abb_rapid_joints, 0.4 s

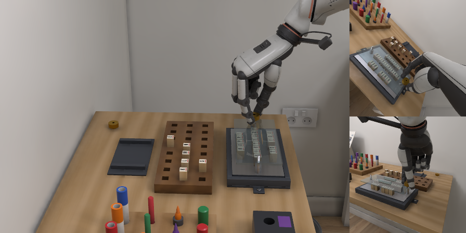R joints 80 9 107 23 71 -114, 276 -469 78, 1 -1 -100, 99 -11 1, 0, tips 3 52 177, 40 81 179, 9 63 100, -14 59 88, -31 57 80. Torso joints 365. Base. Camera 782 586 642, -25 -86 -44, -96 28 -2
MoveAbsJ [80.5,8.5,106.9,22.6,70.8,-114.4], vmax, fine, tool0;
g_MoveTo 0.0;
Set_thumb [2.9,52.1,176.8];
Set_index [39.8,81.4,178.8];
Set_middle [9.2,62.8,99.5];
Set_ring [-14.0,59.1,88.4];
Set_little [-31.2,56.9,79.7];
Set_torso [364.9];
Set_base [0.0,0.0,0.0];

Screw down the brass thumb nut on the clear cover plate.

Set_thumb [11.6,54.0,176.6];
Set_index [33.3,78.2,176.8];
Set_middle [9.2,62.9,101.1];
Set_ring [-14.0,59.3,89.5];
Set_little [-30.9,57.0,79.8];
Set_base [0.1,-0.1,0.0];
